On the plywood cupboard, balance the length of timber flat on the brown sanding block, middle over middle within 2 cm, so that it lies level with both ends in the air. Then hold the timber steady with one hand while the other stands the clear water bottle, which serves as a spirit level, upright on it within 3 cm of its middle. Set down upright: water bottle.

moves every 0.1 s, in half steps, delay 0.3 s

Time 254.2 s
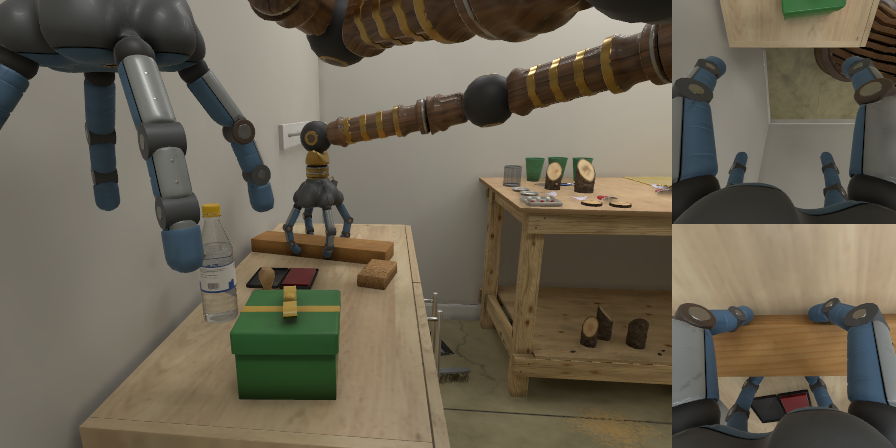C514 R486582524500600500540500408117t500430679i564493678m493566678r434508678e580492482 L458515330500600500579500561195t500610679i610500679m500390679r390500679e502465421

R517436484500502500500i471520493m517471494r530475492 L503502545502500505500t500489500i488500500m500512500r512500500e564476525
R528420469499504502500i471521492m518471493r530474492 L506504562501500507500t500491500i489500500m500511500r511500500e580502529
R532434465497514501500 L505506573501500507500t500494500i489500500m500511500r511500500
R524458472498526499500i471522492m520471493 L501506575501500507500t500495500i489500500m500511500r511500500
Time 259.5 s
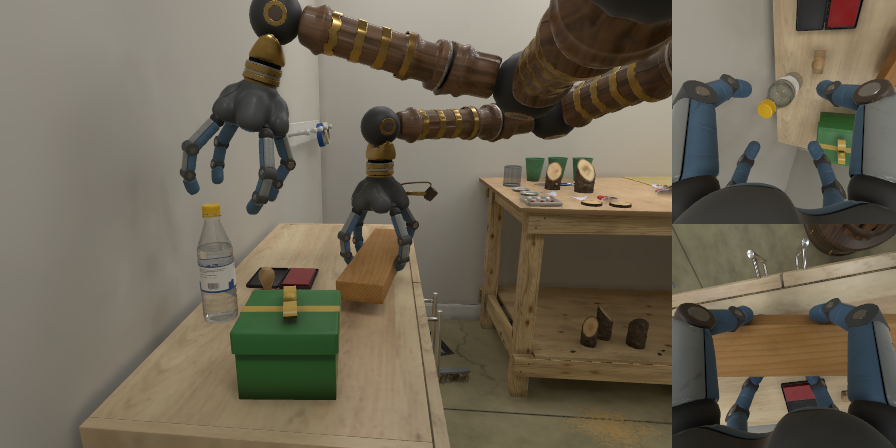C514 R521575476500600500412500453117t500430678i565494678m494567679r434507678e622500499 L454528431469595504576522562125t500573679i572500679m500428679r428500679e576487428

R500502496t500499500i501500500m500501500r499500500 L485538499t500495500
Rt500499500r499499500 L476560499t500495500i495500500m500505500r505500500
R499500497t500498500i502502500m501502500r499499500 L469572499t500495500i495500500m500505500r505500500
R501498498t500498500i503502500m502502500r498499500 L470580500t500495500i495500500m500505500r505500500e475540496
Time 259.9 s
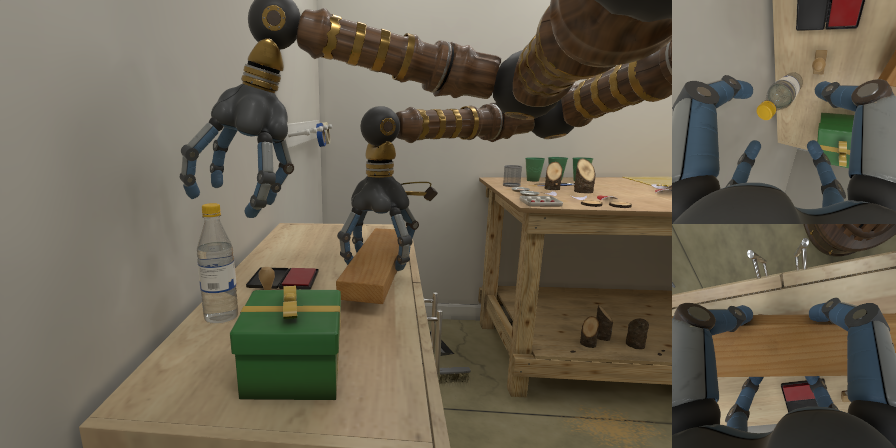C514 R521575476500600500412500453118t500430678i565493678m493567678r433508678e622500499 L453531431469595504576522562118t500569679i569500679m500431679r431500679e576487428

R501490498t500495500i508503500m503507500r493497500 L473578499t500495500i495500500m500505500r505500500e478538495
R501470498t500489500i515505500m505513500r486495500 L479568498t500495500i495500500m500505500r505500500e480536494
R500448500t500487500i517505500m506515500r486493500 L482554500t500495500i495500500m500505500r505500500
R502428508496506500500t500494500i510504500m504509500r491495500 L488538498t500495500i495500500m500505500r505500500
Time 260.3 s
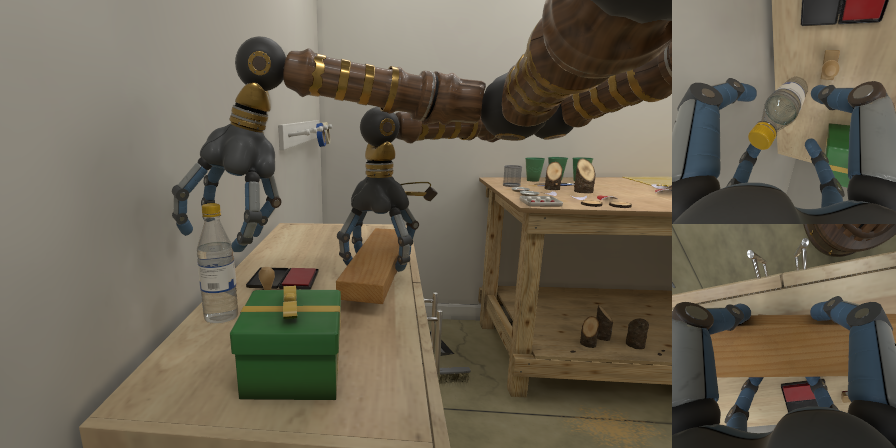C514 R521575476500600499412500453124t500426678i569494678m493570678r430508678e622500499 L447547432470595503576522562107t500563679i563500679m500437679r437500679e571495427

R506420523490512497500i503502500m502503500e506466510 L490526497t500495500i494500500m500505500r505500500
R512428545483520498500e513472509 L495514497t500494500i494500500m500506500r506500500
R517444561479526498500r500499500e521488507 Lt500494500i494500500m500506500r506500500
R517468557477528497500e519502503 Lt500494500i494500500m500506500r506500500
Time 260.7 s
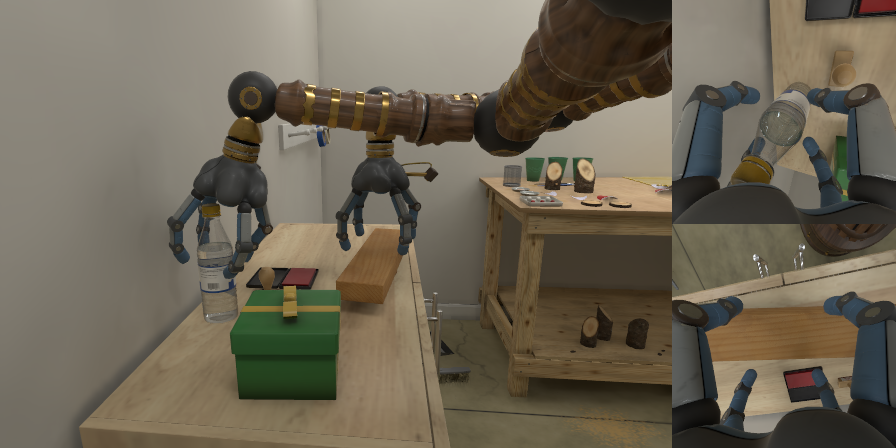C514 R521563478500600497410499456150t500415679i584499679m499584679r416501678e623496500 L443558432469595504576522562095t500557679i558500679m500442679r442500679e568502426

R514486546477526497500e513508500 Lt500494500i494500500m500506500r506500500
R512494545477526497500 Lt500494500i494500500m500506500r506500500
R513496548479528498500 Lt500495500i494500500m500506500r506500500
R515502549479528498500 Lt500495500i494500500m500506500r506500500
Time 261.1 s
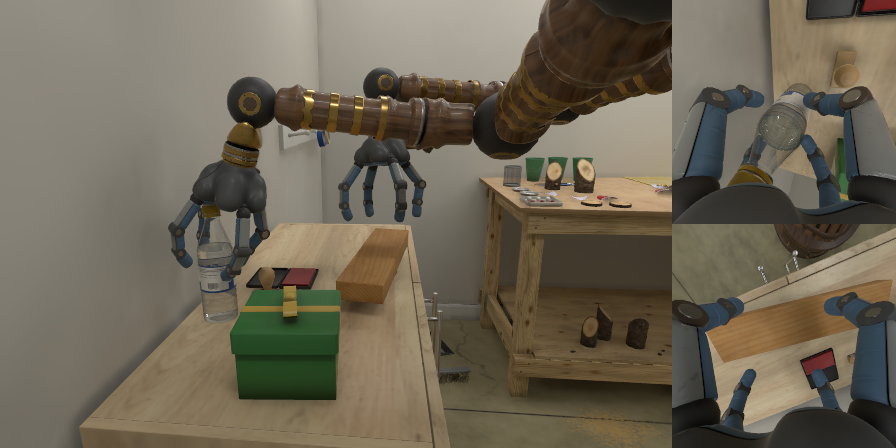C514 R525553489500598481404495474149t500416679i584500679m500584679r416500678e628492502 L443560433469595504576522562080t500549679i550500679m500449679r449500679e568503425

R516506547479528498500 Lt500495500i494500500m500506500r506500500
R516514547479528498500 Lt500495500i494500500m500506500r506500500
R516520547479528498500 Lt500500499i494500500m500506500r502500500
R517536554479528498500 Li498500500m500502500
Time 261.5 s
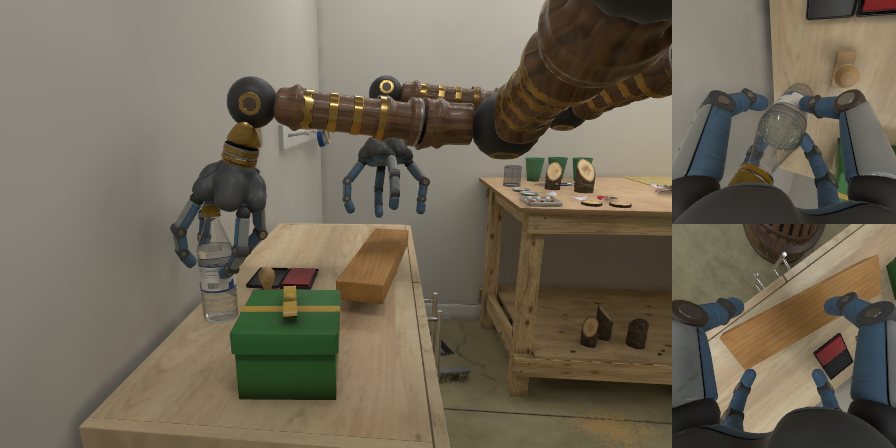C514 R528553501496593463400495498149t500416679i584500679m500584679r416500678e632497501 L442560433469595504576522562065t500542679i542500679m500457679r457500679e568503425

R517548559479528498500e486520493 Lt500493498i493500497m500507497r508500497
R517550550483522498500 Lt500488496i487500494m500512494r515500494
R513540536489518499500 Lt500485495i482500492m500517492r520500492
R507520517496510500500 L500498496m500517493
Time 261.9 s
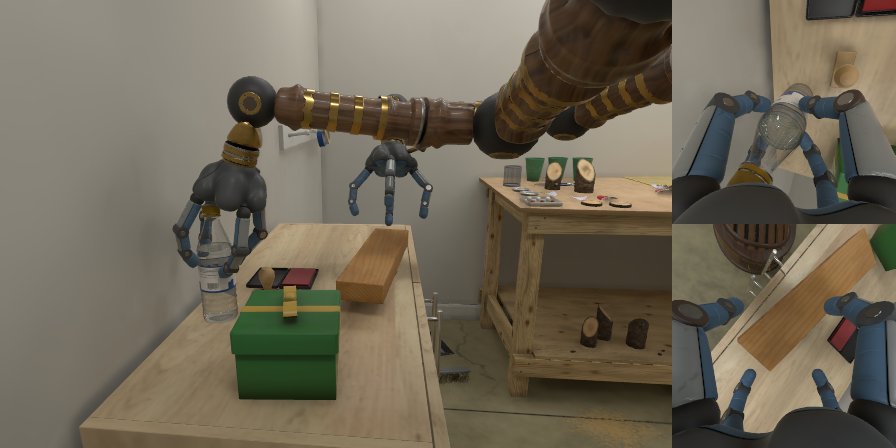C514 R531559512489586450402498517149t500416679i584500679m500584679r416500678e632501500 L442560433469595504576522562062t500542679i540500680m500460680r458500680e568503425

hold
R500498496 Lr519501493
hold
hold
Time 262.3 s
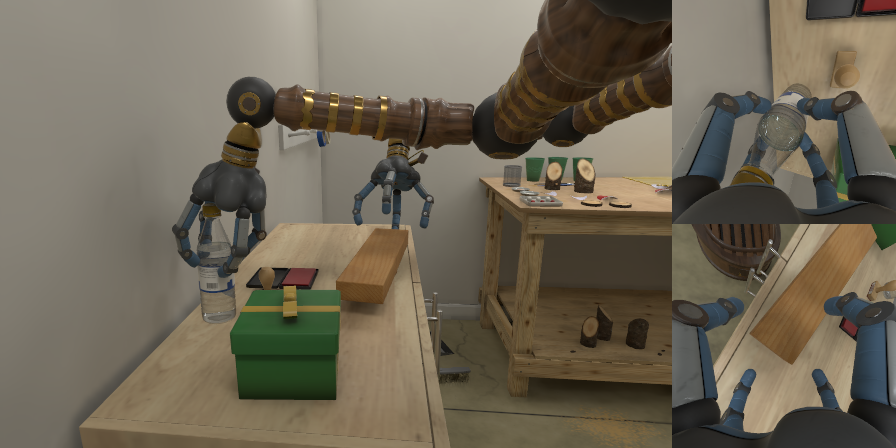C514 R533566519484581444404501528149t500416679i584500679m500584679r416500678e631504499 L442560433469595504576522562057t500539678i538500678m500462678r460499679e568503425

hold
hold
R498498495
hold
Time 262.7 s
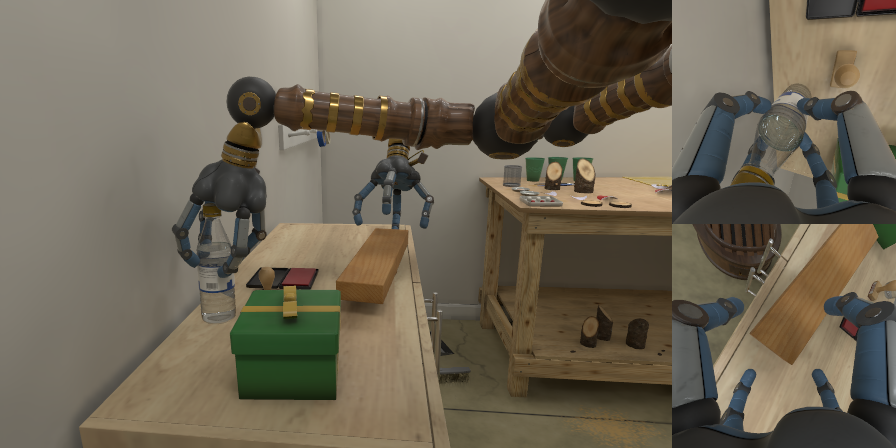C514 R533566519484582445404500528149t500416679i584500679m500584679r416500678e631504499 L442560432469595504576522562057t500539678i538500678m500462678r460499679e568503425

hold
hold
R500500496t500506500i494500500m500494500r507500500 L501474498
R499504493t500512500i488500500m500488500r512500500 L504446502
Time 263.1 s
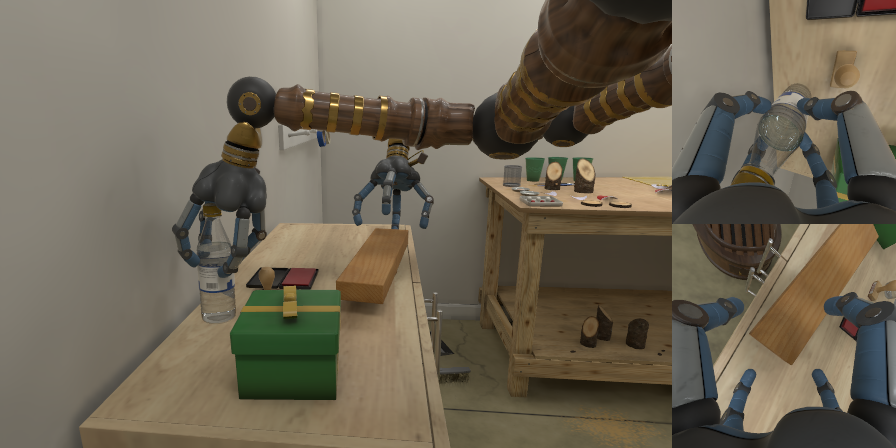C514 R533566518484582445404500528149t500416679i584500679m500584679r416500678e631504499 L442560432469595504576522562058t500539678i538500678m500462678r460499679e568503425

R500510491t500511500i487500500m500487500r513500500 L508422511500504500500
R500512491t500507500i488500500m500488500r512500500 L514410521500510500500e500450513
R500514491t500504500i495500500m500495500r505500500 L520408535500520500500m499516494r519502492e504444514
R500514491t500501500i496500500m500496500r504500500 L525414547500528500500
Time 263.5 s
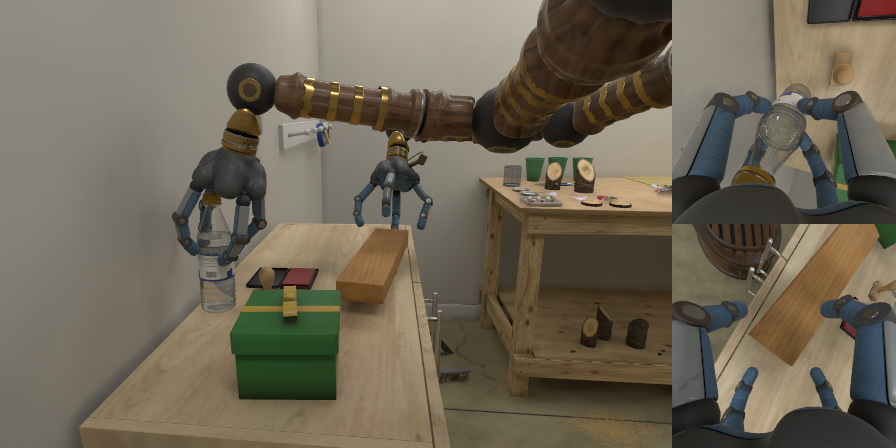C514 R532568518484582445404500528128t500426679i574500679m500574679r426500678e631505499 L443550434469595504576522561058t500539679i538500678m500462678r460500679e568498427

R499516493t500504500 L534422554500532500500
R498514495t500501500r502500500 L542430556500532500500
R500512496t500506499i491500499m500491499r509500499 L550446551500532500500e525468500
R500508496t500501500i499500500m500499500r501500500 L552462543501534498500e526476498
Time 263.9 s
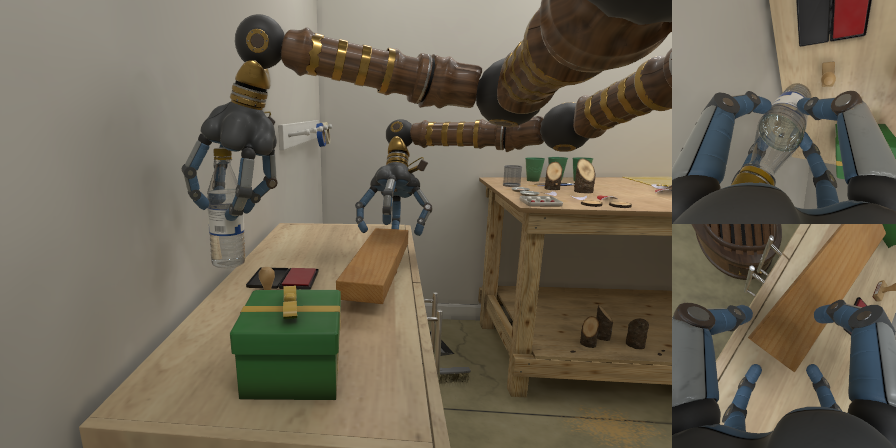C514 R532571517484582445404500528118t500430679i568500679m500568679r433500678e631507498 L449532444471595510586522545058t500539679i538500678m500462678r460500679e571488429

R500504496t500506500i492500500m500492500r507500500 L547472534503536499500e524482497
Rt500500501i503500501m500503501r496500501 L542482527502536501500e518492496
L541488524500536500500e518494496
L544490523500536500500e518492496
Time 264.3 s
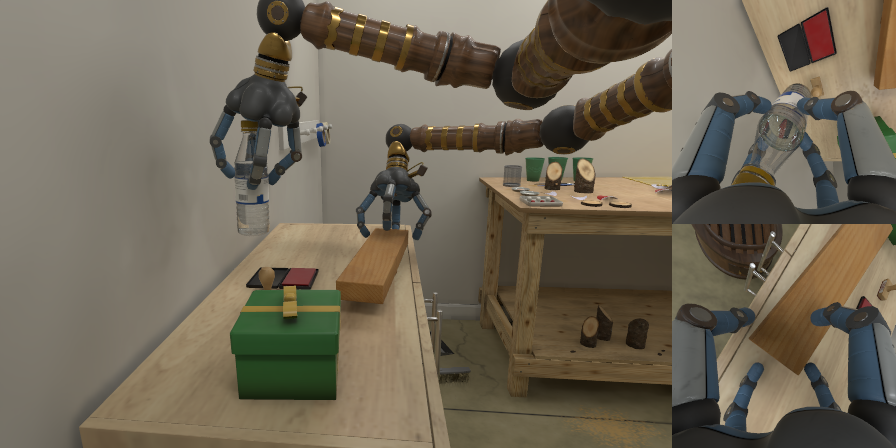C514 R532574517484582445404500528109t500434678i563500678m500563678r437500678e631509497 L460523455474595517595522521058t500539679i538500678m500462678r460500679e578482428

L548492525501536498500
L551492527501534498500
L551494523500534500500
L552498521500536500500
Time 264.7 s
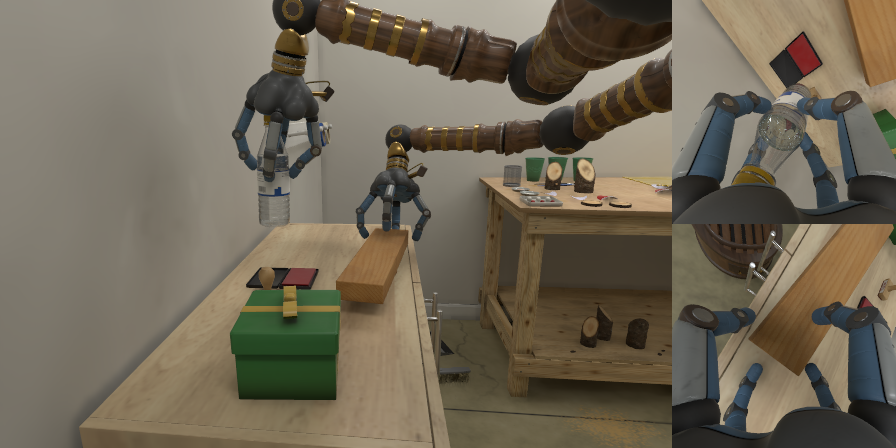C514 R532574517484582445404500528112t500434679i565500679m500565679r434500679e631509497 L470522462480595524597522494058t500539679i538500678m500462678r460500679e583481427

L549500519501536498500e516494495
L547500518501536498500
L546500515500536500500
L546502511500536500500
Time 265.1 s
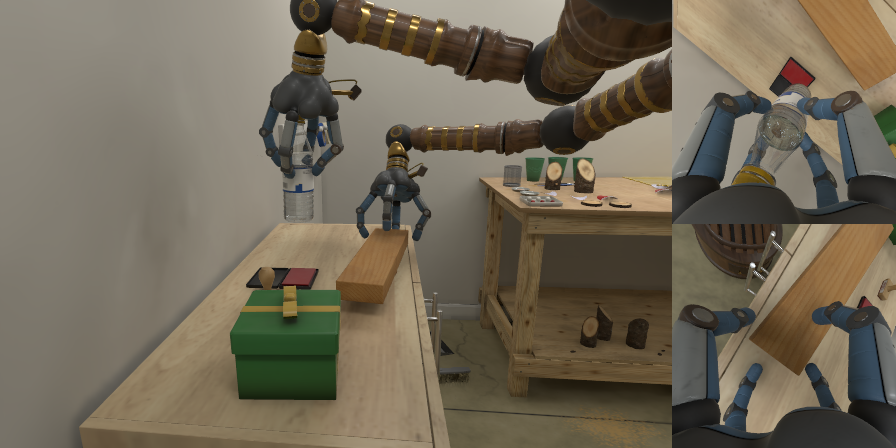C514 R532574517484582445404500528112t500434679i566500679m500565679r434500679e631509497 L481522468487595528592522469058t500539679i538500678m500462678r460500679e589481425

L554506513501536498500
L565510514501536498500e524502490
L575514513500536500500e533508484
L580514511500536500500e542490481
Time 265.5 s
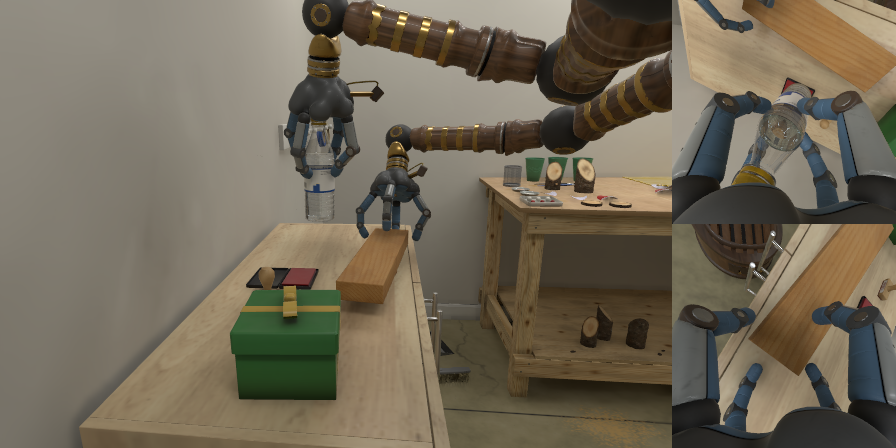C514 R532574517484582445404500528112t500434679i566500679m500565679r434500679e631508497 L492523472495595531580522444058t500539679i538500678m500462678r460500679e593482423

L579518508500536500500e544476480
L575520504501534498500e537488481
L562518499501530498500i483501493m499515495r520502492e524506485
L545514497500524500500e515510490
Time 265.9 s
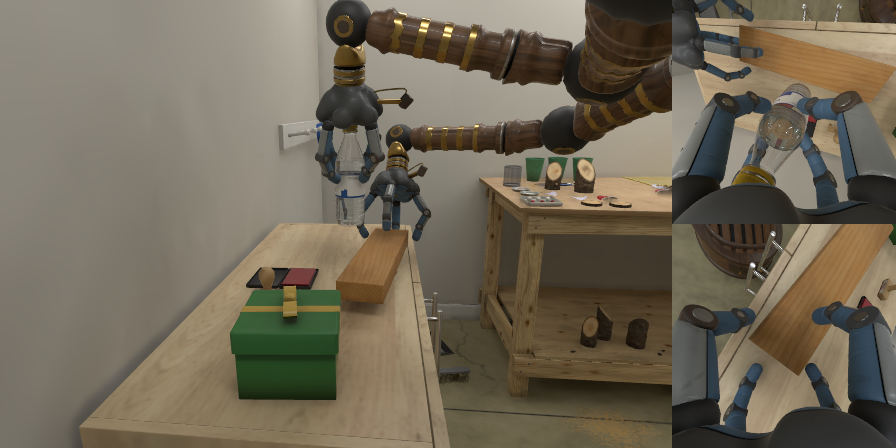C514 R532574517484582445404500528112t500434679i566500679m500565679r434500679e631509498 L510527475503595531562522425058t500539679i538500678m500462678r460500679e604481418

L522506496e507506495
Le496498503
L500496496
hold
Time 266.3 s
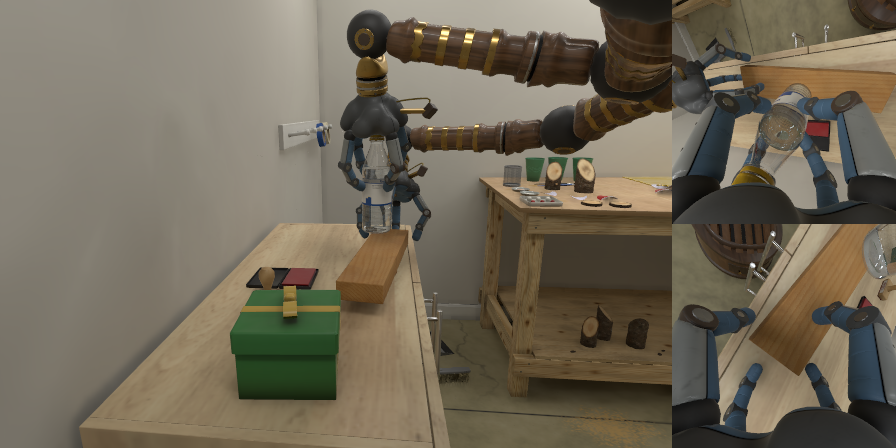C514 R532574517484582445404500528112t500434679i566500679m500565679r434500679e630508497 L520531476508595530548523415057t500539679i538500678m500462678r460500679e609482415

Rt500503500i497500500m500497500r503500500 L500496496
Rt500509500i491500500m500491500r508500500 L500502496
Rt500512500i488500500m500488500r512500500 L500512496498502499500
Rt500512500i488500500m500488500r512500500 L500520496
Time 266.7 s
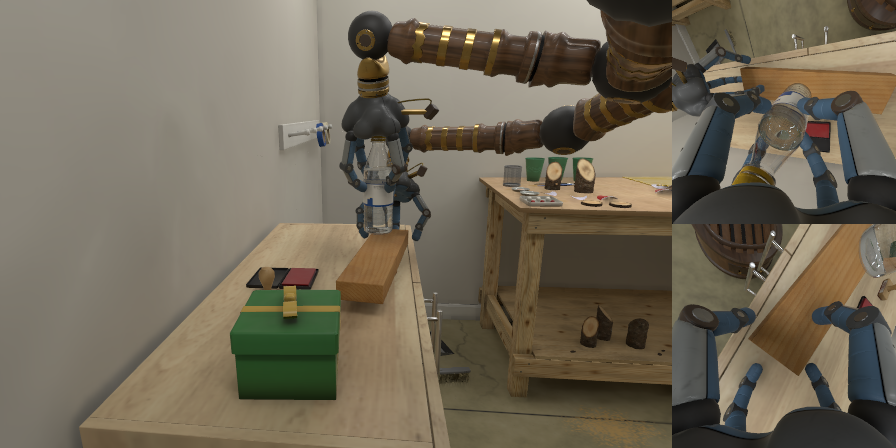C514 R532574517484582445404500528111t500434679i565500679m500565679r434500679e630509498 L520531476509595530548522415058t500539679i538500678m500462678r460500679e609482415

Rt500502499i498500499m500498499r502500499 L499524497500500500500
Rt500505498i493500498m500493498r506500498 L499526497
Rt500509498i488500497m500487497r511500497 L500526496
Rt500514497i481500495m500481495r518500496 L500522496
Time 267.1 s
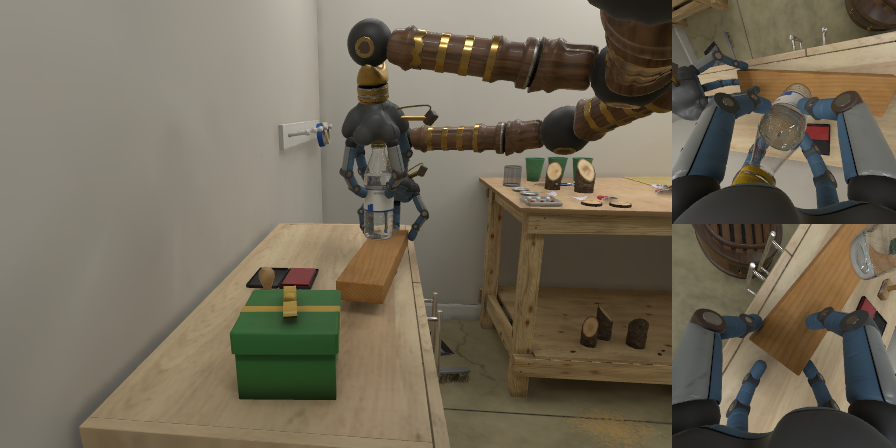C514 R532574517484582445404500528088t500446679i553500679m500554679r446500679e630509498 L520536476509595529548521415058t500539679i538500678m500462678r460500679e609485414

L500516496
Rt500514496i490500497m500480494r510500497 L500510496i483502493
Ri496500499r505500499 L500506496
Rr502500500 L500502496
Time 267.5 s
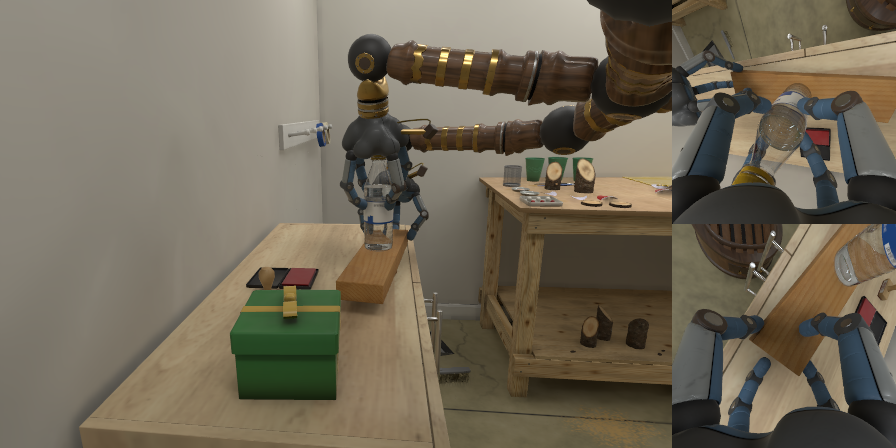C514 R532574517484582445404500528084t500449678i537500674m500552678r461500675e630509498 L520542476509595529548522415058t500539679i538500678m500462678r460500679e609488414

Rt500513497i501500501m501481495r500500501 L500504496
Rt500512497i502500501m501482495r498500500
Rt500511497i503500501m501484496r497500501
Rt500509498i505500502m501486497r496500502
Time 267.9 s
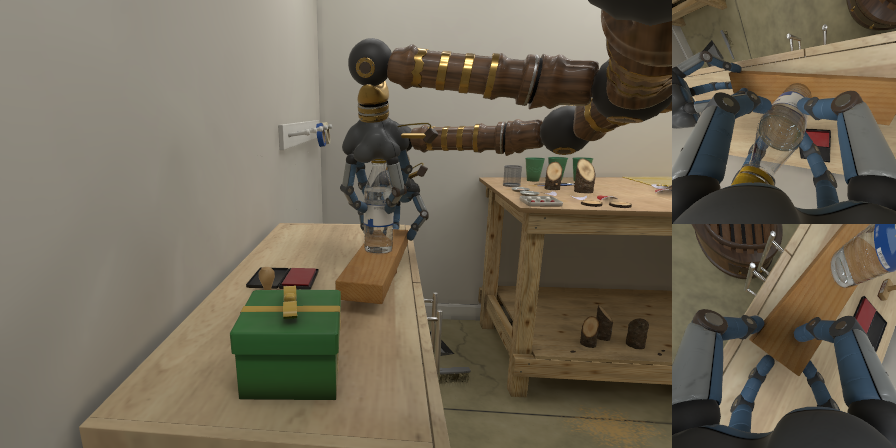C514 R532574516484582445404500528084t500449678i533500673m500552678r465500674e630509497 L521543476509595529548522415058t500539679i538500678m500462678r460500679e609489413

Rt500508498i505500502m500487497r495500502
L499504497t500490496i487501495m499511496r515502494
Rm500488497 Lt500497499i496501499m500504499r505501498
Rm501487497 L500502496t500501500i501500500m500499500r499500500
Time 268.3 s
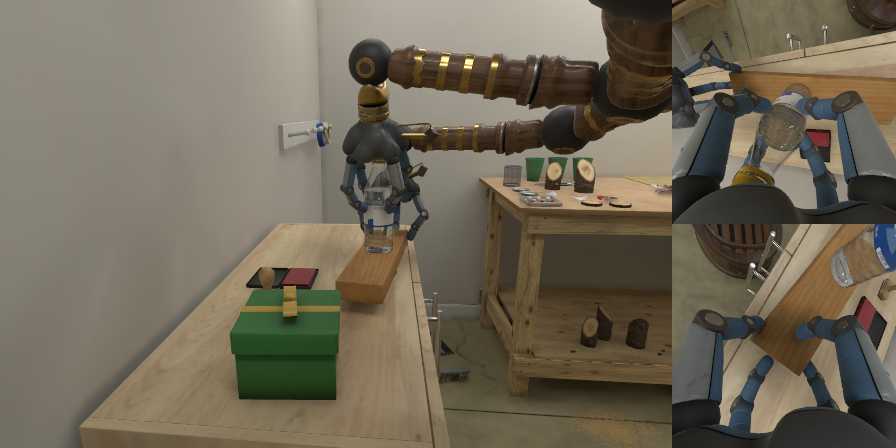C514 R532574517484582445404500528084t500449679i537500675m500552679r462500676e630509497 L521543476509595529548522415058t500539679i538500678m500462678r460500679e609489413

Rt500509498i499500500m501486497r501500500 L500500496t500502500i501500500r499500500e496494503
Rt500510497i498500499m501485496r502500499 Lt500502500i501500500m500499500r498500500
L499498497t500502500i501500500m500498500r498500500
Ri500500499 L500496496t500505500i505500500m500494500r494500500
